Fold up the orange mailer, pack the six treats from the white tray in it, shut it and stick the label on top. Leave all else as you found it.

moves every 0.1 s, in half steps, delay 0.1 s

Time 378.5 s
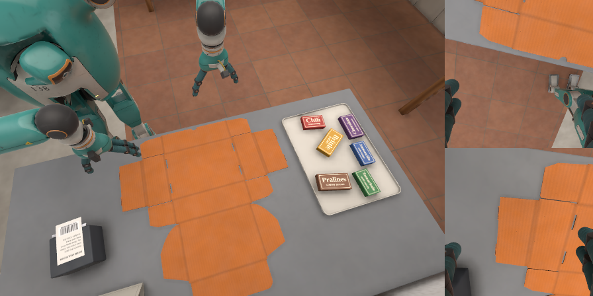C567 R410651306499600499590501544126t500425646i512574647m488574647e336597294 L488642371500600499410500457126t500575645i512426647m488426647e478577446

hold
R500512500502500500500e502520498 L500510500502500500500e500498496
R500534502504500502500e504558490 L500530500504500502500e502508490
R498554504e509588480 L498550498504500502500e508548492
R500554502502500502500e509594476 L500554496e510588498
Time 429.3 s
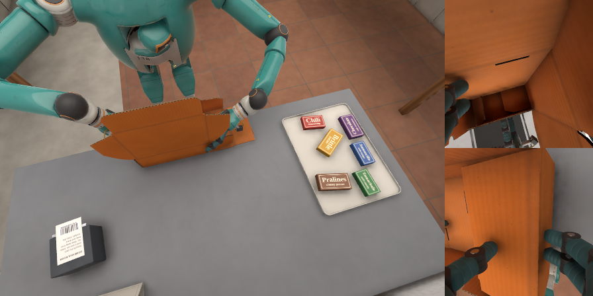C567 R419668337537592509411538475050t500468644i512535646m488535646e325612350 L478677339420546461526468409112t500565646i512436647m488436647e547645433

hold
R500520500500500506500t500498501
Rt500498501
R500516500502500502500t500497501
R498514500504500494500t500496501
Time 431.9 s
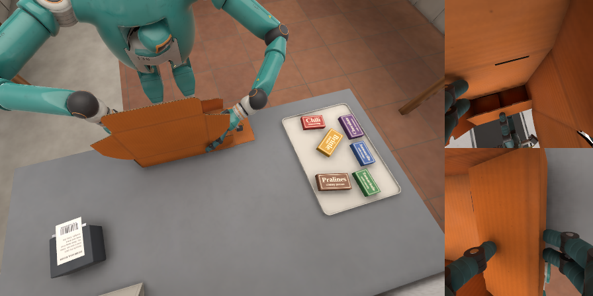C567 R419672337526596506407527475050t500467645i512534646m488534646e330611347 L478677339420546461526468409112t500565646i512436647m488436647e547645433

R498524498497500516500i500495499m500496500
R498524498497500514500
R496522498497500516500t500503500i500494499m500495500
R496520500497500518500t500504500
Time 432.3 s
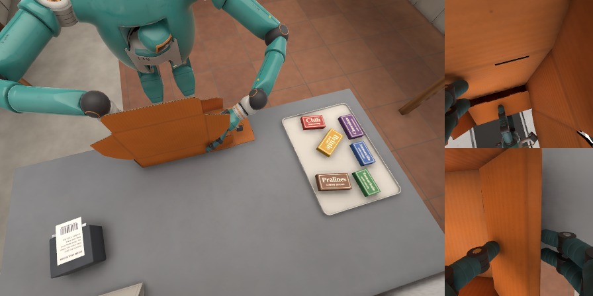C567 R418675337515599503405515474043t500470645i512530646m488530646e336612344 L478677339420546461526468409112t500565646i512436647m488436647e547645433

R496520500495500520500i500496500m500496500
R496520498495500520500t500504500i500496500m500496500
R496518498495500520500t500505500i500495500m500496500
R496516498497500518500t500506499i500495499m500495499 Lt500498500
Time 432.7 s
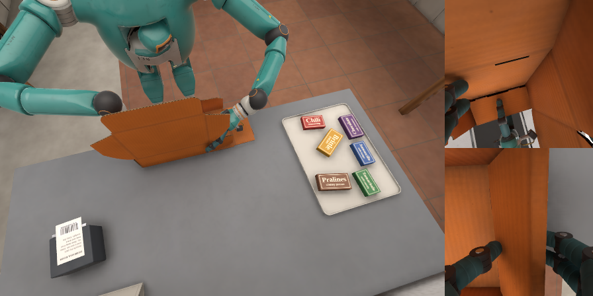C567 R417679336501600499404501474036t500473645i512526646m488526646e342612342 L478677339420546461526468409112t500565646i512436647m488436647e547645433

R498512498497500516500t500506499i500494499m500495499 Li500498499
R498510498497500514500t500506499i500493499m500494499
R498506498498500508500t500506499m500494499
Lt500498501
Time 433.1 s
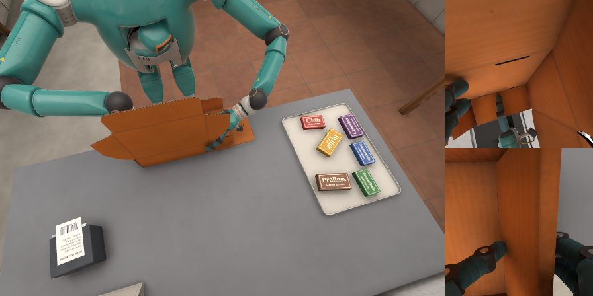C567 R417681336490599497404490473026t500479644i512522645m488522645e349613340 L478677339420546461526468409111t500565645i512436646m488436647e547645433

Rt500502500i500496500m500496500 Li500497500
Rt500500501i500497500m500498500
Rt500502500i500495499m500496499
Rt500510497i500489497m500490497
Rt500511496 Lt500498501
Rt500513496i500487497m500488497
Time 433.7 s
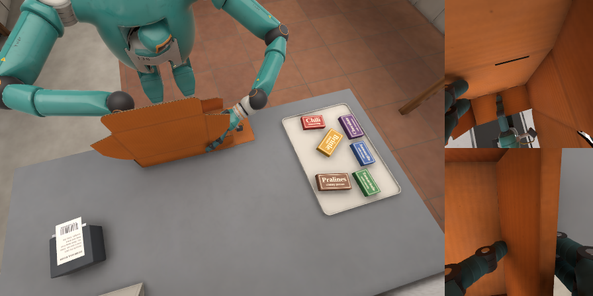C567 R417681336489599496404489474024t500479644i512521646m488521646e349613340 L478677339420546461526468409112t500565645i512436647m488436647e547645433

Ri500487496m500488496
Rt500514495i500486496m500487496
Rm500486495
Rt500514495i500485495
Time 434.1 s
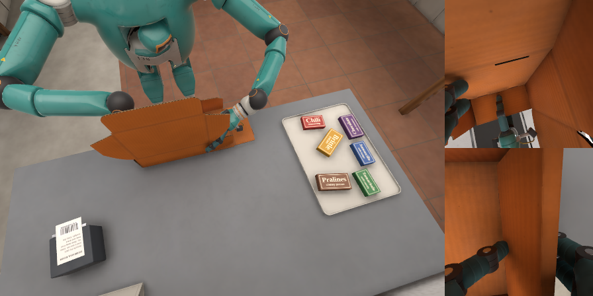C567 R417681336489599496404489474022t500481644i512521646m488520646e349613340 L478677339420546461526468409112t500565645i512436647m488436647e547645433

Rt500511496i500488496m500489496
Rt500504499i500496499m500496499 Lt500497501
R500504500502500498500t500499500i500501500m500501500
R500504500502500496500t500498500i500502500m500502500
Rt500497500i500502500m500502500
R500504498502500498500
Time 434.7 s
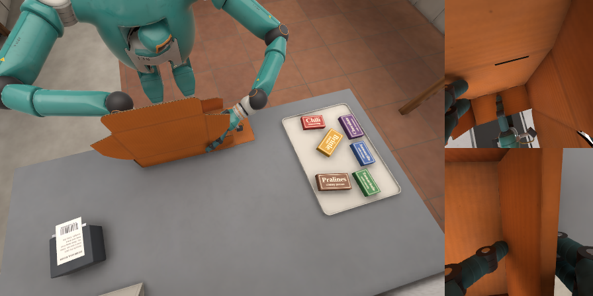C567 R417681336491600497404490474026t500480644i512523646m488522646e348613341 L478677339420546461526468409112t500565646i512436647m488436647e547645433

R500502498502500498500i500501500m500501500
hold
R498502500500500502500
Li500498500
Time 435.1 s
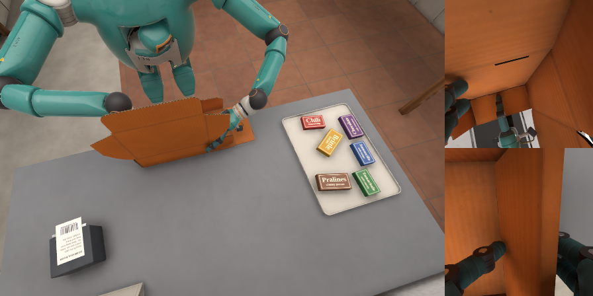C567 R417681336492600497404492473030t500477644i512524646m488524646e347613341 L478677339420546461526468409112t500565646i512436647m488436647e547645433

Ri500499500
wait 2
Rt500498501i500496500m500496500
Lt500498501
Rt500498501i500496501
Rt500505499i500497499
Rt500518494i500489496m500489497 Li500498499
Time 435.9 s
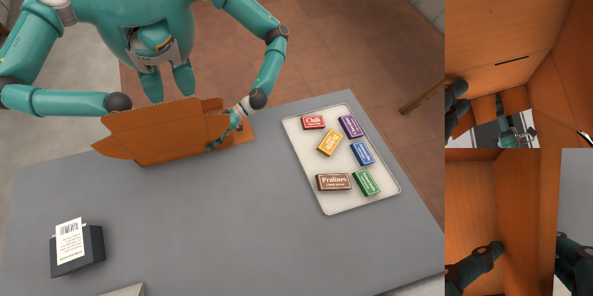C567 R416681336491600497404491473030t500475645i512522647m488522646e348613341 L478677339420546461526468409112t500565646i512436647m488436647e547645433

Rt500528488i500480492m500481493
Rt500527487i500477491m500478491
R502500498t500526487i500475490m500476490
Rt500524488
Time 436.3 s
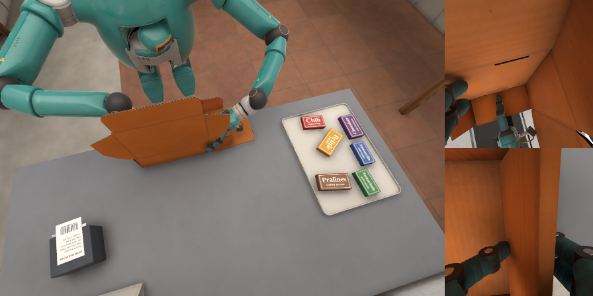C567 R416681336491600497404490474014t500486642i512518645m488518645e348613341 L478677339420546461526468409112t500565646i512436646m488436647e547645433

Rt500514494i500477490m500477491
Ri500477490 Li500499500
hold
Rm500479490 Li500499501
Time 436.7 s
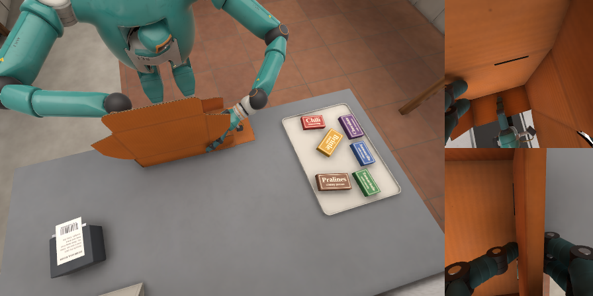C567 R415681336490599497404490474003t500493640i512513645m488513645e347613341 L479677339421546461526468409112t500566646i512436646m488436647e548645433

hold
Rt500507497i500489496m500489496
Rt500500499i500499500m500499500
Rt500499500i500501500m500501500
Rt500497500i500502499m500502499
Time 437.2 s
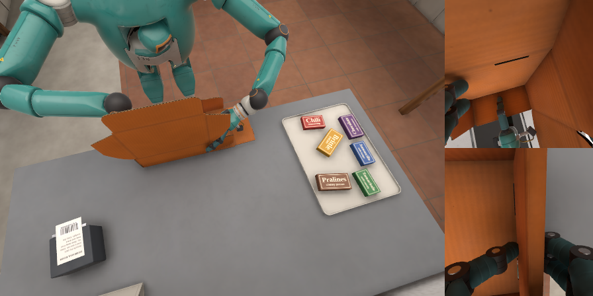C567 R416681336490600497404490474006t500492641i512516646m488515646e347613341 L479677339420546461526468409112t500565646i512436647m488436647e548645433

Rt500496500i500502499m500502499 Lt500497500
Rt500490502i500505500m500505500
Rt500488503i500506500m500506500
Rt500489504i500507501m500507501
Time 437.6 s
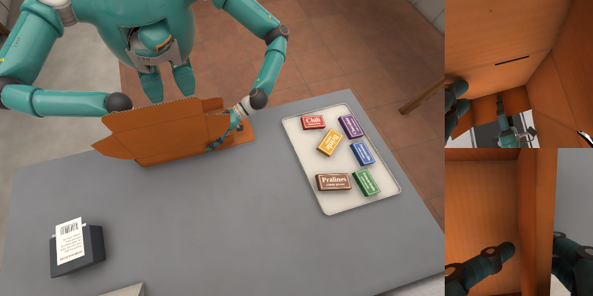C567 R417681336491600497404491473019t500485642i512521646m488521646e348613341 L479677339420546461526468409111t500564645i512436647m488436647e548645433

Rt500492503i500503501m500504501 Li500499499
Rm500501501
R500480500500500494500t500494501i500502500m500503500 Lt500499501
R498444498503500484500m500502500
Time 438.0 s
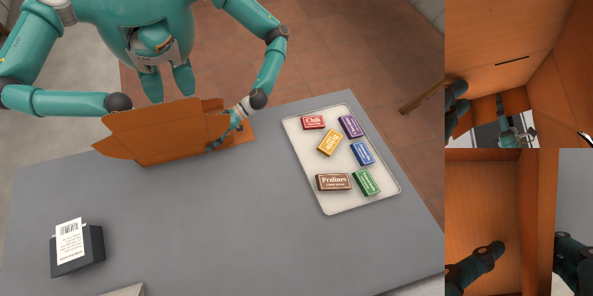C567 R417680336492600497404491473033t500475645i512526647m488526647e348613341 L479677339420546461526468409111t500564645i512436646m488436647e547645433

R496418496507500476500m500502500
R494412498509500474500 Li500499500
R504424500507500474500t500497500i500503500m500503500
R522444505507500474500
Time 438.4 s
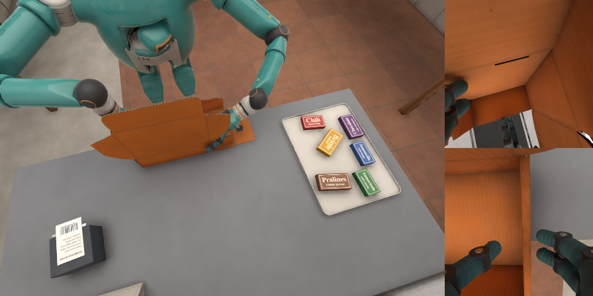C567 R416663336509600502404509474039t500471646i512528647m488528647e338606343 L479677339420546461526468409112t500566645i512436646m488436647e548645433

R530474505507500478500m500502500
R524504505505500486500
R514526503502500492500 Li500499501
R506538500e498514502 Lt500497501
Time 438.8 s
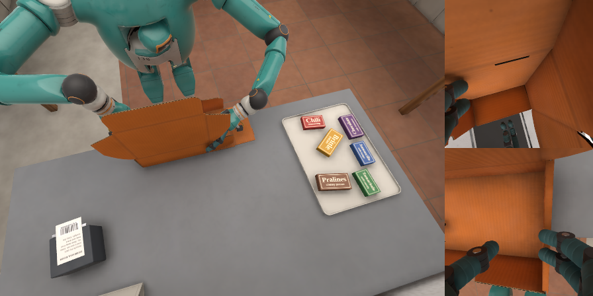C567 R422659338523597506406523474044t500469646i512530647m488530647e335606344 L479677339420546461526468409112t500566645i512436646m488436647e547645433

R502534500
R498520498
Rm500504501 Lt500497501
Ri500505502m500506502
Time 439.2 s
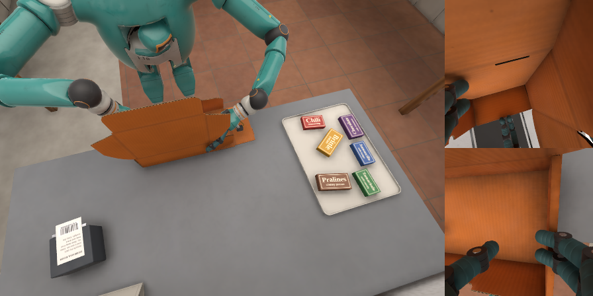C567 R423663338523597505407524474039t500469646i512526645m488525645e335607344 L479677339420546461526468409112t500565645i512436647m488436647e547645433

Ri500506502m500507502
R496514498i500507502m500508502
R496518498i500508502m500509502
R496520498i500509502m500510502 Li500498499
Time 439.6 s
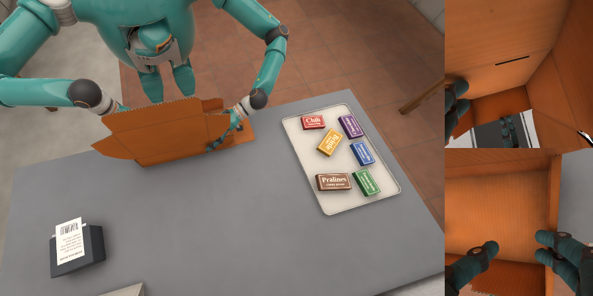C567 R423663338523597505406524474040t500469646i512526646m488525646e335607344 L479677339420546461526468409111t500565645i512436647m488436647e547645433

Ri500510502m500511502
Rm500512502
Ri500511502m500513502
Ri500511502
R498498500502500502500t500495500i500518502m500519502
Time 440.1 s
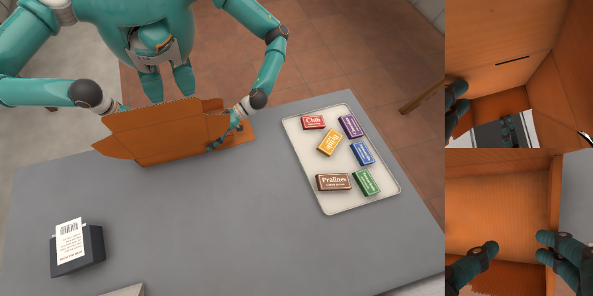C567 R423663338523597505406524474040t500469646i512527646m488526646e335608344 L479677339420546461526468409112t500565645i512436646m488436647e547645433

R506458504500500506500i500519502m500521502 Li500498500
R531446514497500512500i500517501m500519501 L500518504
R573474530495500518500i500502499m500502499 Lt500498501i500498500
R590516534495500520500i500493499m500492499
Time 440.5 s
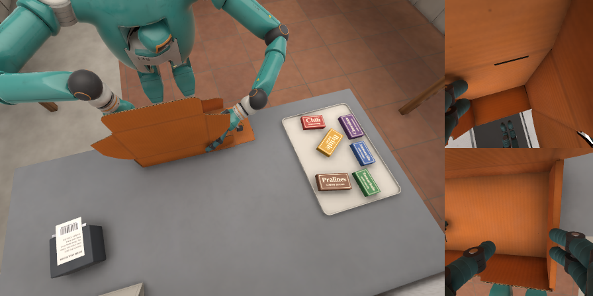C567 R426656339518598504405519474063t500465646i512544648m488545648e341604342 L479677339421546461526468409112t500565646i512436646m488436647e548645433

R579542528495500518500i500491499m500490499
R545564516497502514500
R512586503498502510500m500496500
R496590496498500506500
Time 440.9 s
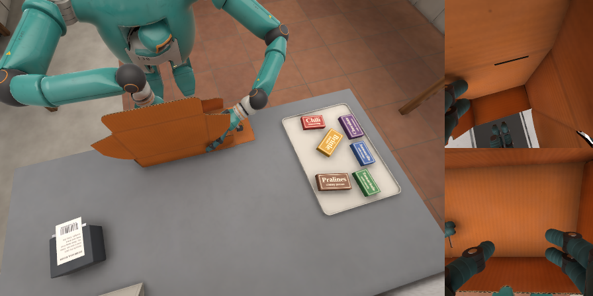C567 R441664345504600501404504474055t500464646i512537647m488537647e364607338 L479677339420546461526468409112t500565646i512436647m488436647e547645433

R496580498498498504500i500499500
R500562500498500504500 Li500499500
R500550500
R500534498500500500500
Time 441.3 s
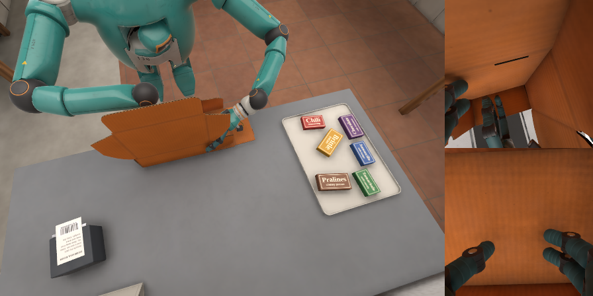C567 R440681345500600499404500474054t500464646i512536647m488535647e366616339 L479677339420546461526468409112t500565646i512436647m488436647e547645433

hold
hold
hold
L510502500502502500500
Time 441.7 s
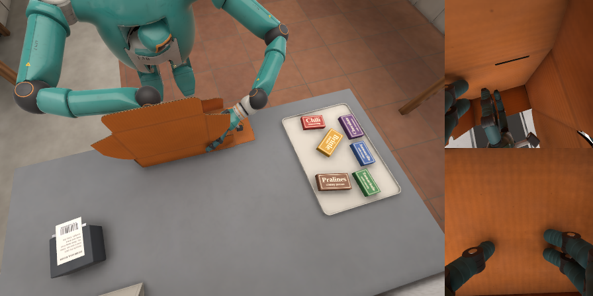C567 R440684345500600499404500474054t500464645i512536647m488535646e367617339 L479677339420546461526468409112t500565646i512436647m488436647e547645433

Ri500499500 L524486499506504498500
L542480504518500497500
L557484513528498493500t500500499i500501500
L565492519535502490500t500501499
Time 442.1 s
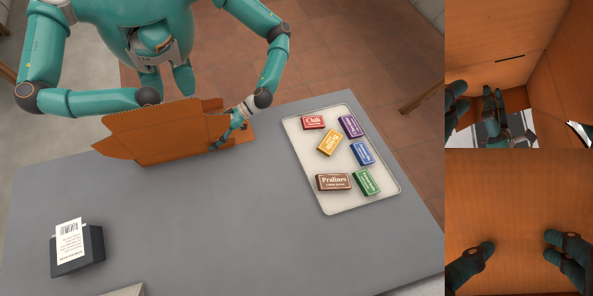C567 R440684345500600499404500474054t500464645i512536646m488535646e367617339 L484674340421550465524473407110t500563646i512435647m488436647e549641432

L567496519535508488500t500502499
L563498521529516487500
Rt500499501 L553502527523522489500
Ri500498501m500500501 L524508539513528487500
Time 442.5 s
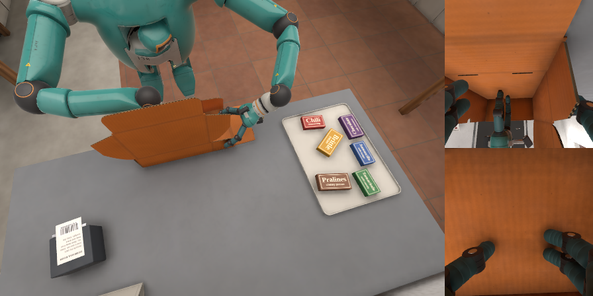C567 R440684345500600499404500474054t500464645i512536646m488535646e367617339 L498673345424563483517495402111t500565645i512436647m488436646e552631429

L496514548505532486500
L482512545501534486500
Ri500498500 L480508537499536486500
L477504525499536484500t500498501
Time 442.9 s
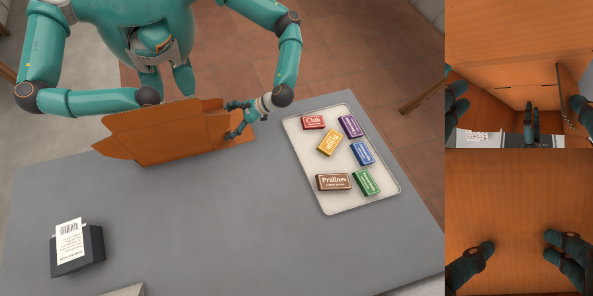C567 R440684345500600499404500474054t500464646i512535647m488535647e367617339 L499675355430571503495499400113t500566645i512436647m488436646e553629427

Rt500498500 L467502514499534484500
L448500499497534484500
L440502489495528484500t500498501
Ri500498500 L488504495497504486500
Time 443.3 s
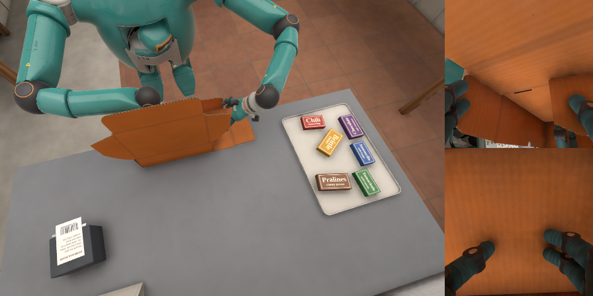C567 R440684345500600499404499474054t500464646i512535647m488535647e367617339 L492676359442579519469499405112t500565646i512436647m488436646e550628419

L548504510498480490500t500499500
R500514500i500498500 L565504515498466492500
L555504513498464494500t500501500
L552504508498466494500t500501500
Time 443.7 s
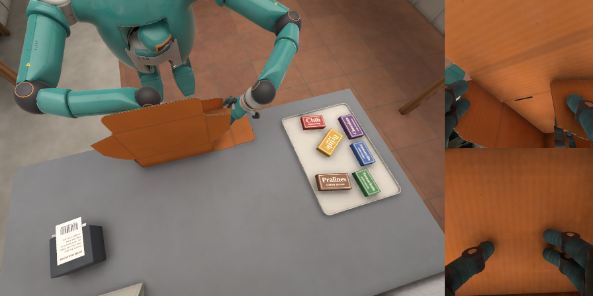C567 R440684345500600499404499474054t500464645i512535647m488535647e367617339 L497676360448584512478500403110t500564646i512436647m488436646e553625423

Rm500501500 L551504512500466494500
Rm500501501 L532504536500464494500
L507504560500464494500
L496504578500466494500
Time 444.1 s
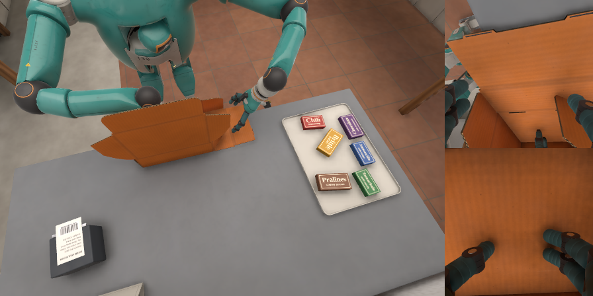C567 R440684345500600499404500474054t500464645i512535646m488535646e367617339 L506677364450587498504500400111t500565646i512436647m488436646e558619436

L488504578500466496500
Rm500502501 L460506538500464498500
L432506491502466500500
L438506457502472500500
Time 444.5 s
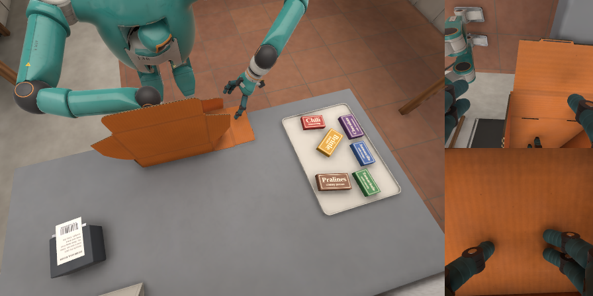C567 R440684345500600499404499474053t500464645i512535646m488535646e367617339 L502678378456589485531499405111t500565646i512436647m488436646e561607451

Ri500499501 L465504438500478500500
L504504422500484500500
L528504415500490500500
L510504420500500500500
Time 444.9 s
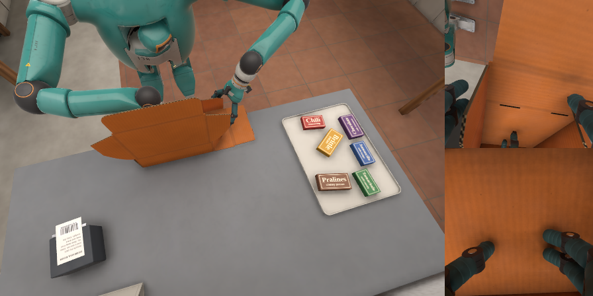C567 R440684345500600499404499474053t500464645i512535647m488535646e367617339 L495679366459589478547500412111t500565646i512436647m488436646e559618441

L475504433502508498500
Rt500498501 L444504459502516494500m500504501
L425504482502522494500m500505502
L420502490502520494500
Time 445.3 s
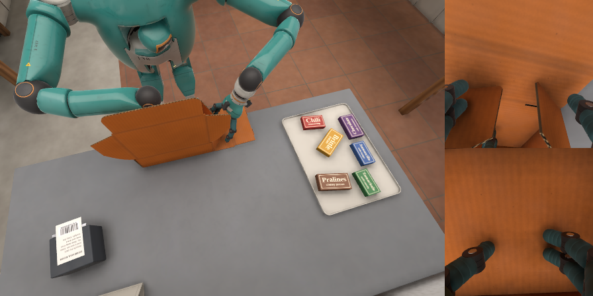C567 R441684345499600499403499474053t500464645i512535647m488535647e367617339 L491679352459589481542500409112t500565646i512436647m488435646e554625426

Ri500499500 L429502485502516494500
L435500483500512494500
L437500483500510496500t500500499
L439500481502508496500t500501499m500498499
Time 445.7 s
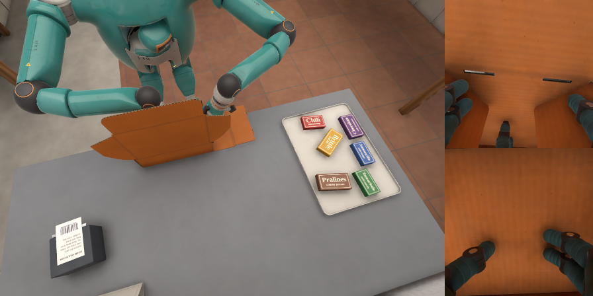C567 R441684345500600499403500474053t500464646i512535647m488535647e367617339 L475680350462592488530500405109t500564646i512436647m488439648e546629413

L447502483502504494500t500502499m500497499
L468502490500502496500
L490500496t500502500m500497499
hold
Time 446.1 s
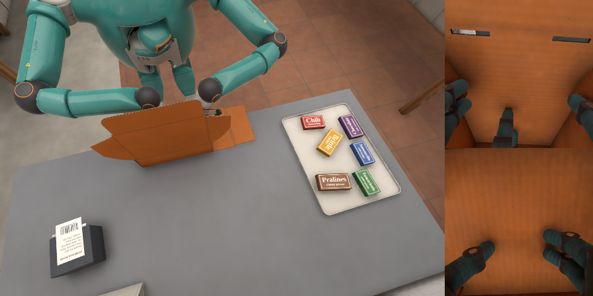C567 R440684345500600499403500474053t500464646i512535647m488535647e367617339 L464680347464593490526500403111t500565645i512436647m488437647e539631404

hold
Rt500497500 Lm500498499
hold
L502502498
Ri500500501
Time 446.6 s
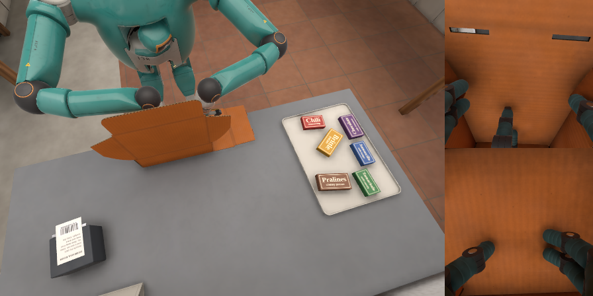C567 R440684345500600499403500474053t500464645i512535647m488535646e367617339 L464680346464593490526500403112t500565645i512436647m488436646e539631404

hold
hold
L544498510500500504500m500499500e531484532
L587494520498500508500
Ri500501500m500503501 L605494521498502508500
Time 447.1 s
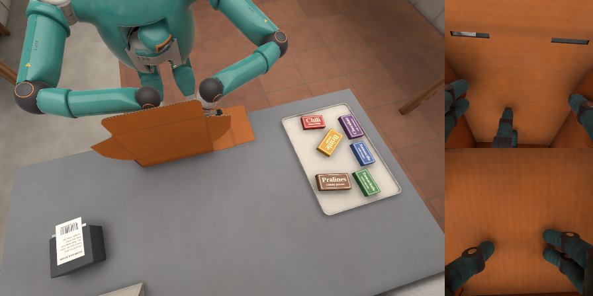C567 R440684345500600499403499474053t500464645i512534647m488534646e367617339 L468679347463592490526500403113t500565645i512436647m488435646e542630406

Rt500498501 L599494519496504508500t500496500i500504500m500505500
L575492524490512508500t500488500i500512500m500513500
L551488530484520503500t500487502i500509502m500510502
L539486532478526503500t500501500i500502500m500503500
